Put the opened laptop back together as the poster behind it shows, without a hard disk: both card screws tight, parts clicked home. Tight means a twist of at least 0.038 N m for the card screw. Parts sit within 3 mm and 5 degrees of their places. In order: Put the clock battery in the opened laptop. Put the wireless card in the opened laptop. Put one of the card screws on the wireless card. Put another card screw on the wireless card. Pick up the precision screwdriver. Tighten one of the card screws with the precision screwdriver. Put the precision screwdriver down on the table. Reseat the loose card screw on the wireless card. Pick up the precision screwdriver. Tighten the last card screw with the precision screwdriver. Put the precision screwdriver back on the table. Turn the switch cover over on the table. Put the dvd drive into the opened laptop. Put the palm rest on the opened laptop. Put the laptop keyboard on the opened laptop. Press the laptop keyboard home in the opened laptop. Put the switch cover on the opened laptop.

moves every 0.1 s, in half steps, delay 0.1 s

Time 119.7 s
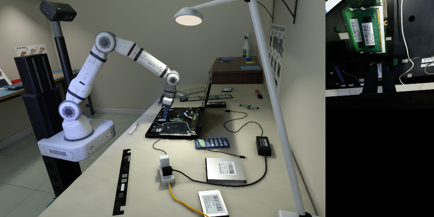C520 R493618528475597506477500403007e432508522

R498508499
R500506500
hold
hold
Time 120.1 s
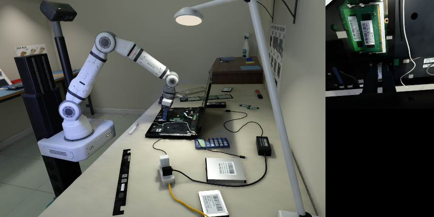C520 R493619528475597506477500403007e432508522

hold
hold
R500502500
hold
R500504500
hold
hold
R498504499
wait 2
R500500500
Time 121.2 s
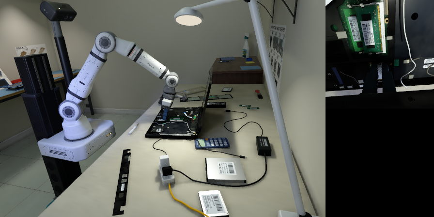C520 R493619528475597506477500403007e432508522

R498492499
R493480497500496500500
R485468494501488498525
R472462489502472494500
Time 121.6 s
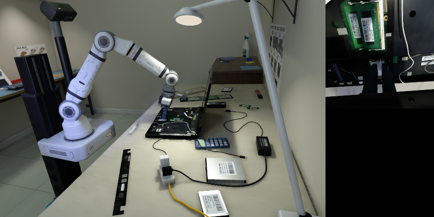C520 R492617528475597506479500402007e431507522

R458462482505458493500
R446470478505446491500
R443480476506438489500
R438486477507434488500
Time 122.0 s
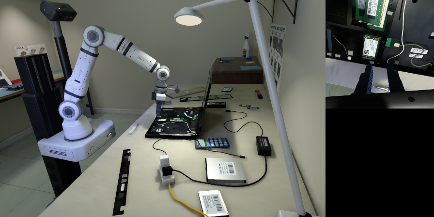C520 R482610524480598501513504401030e420500521

R435490475505430487500
R435492475504430489500
R435494475506430489500
R436498476506432489500
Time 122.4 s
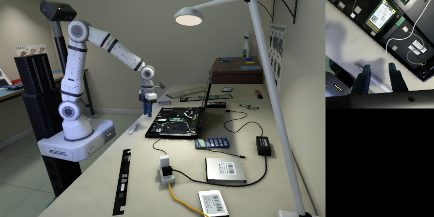C520 R468608519489599498560505420032e404493520

R439502479506436489500
R445504481505444491500
R449504483503452493500
R463502486502466494500
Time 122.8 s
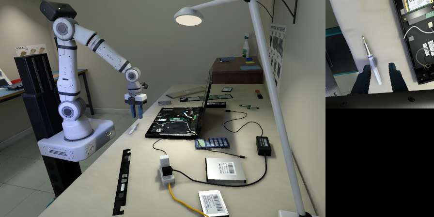C520 R456608514498600499589502455032e389489519

R476502491501480496500
R489502496
R496500500500498500500
hold
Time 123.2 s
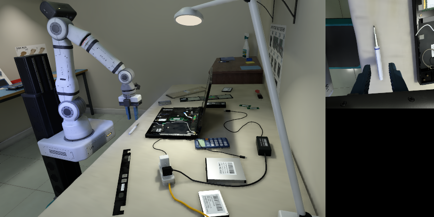C520 R451609513500600500594500467032e382488519

hold
R500508500
R499518502500498500500
R500530506500496500500
R499542508500496500500
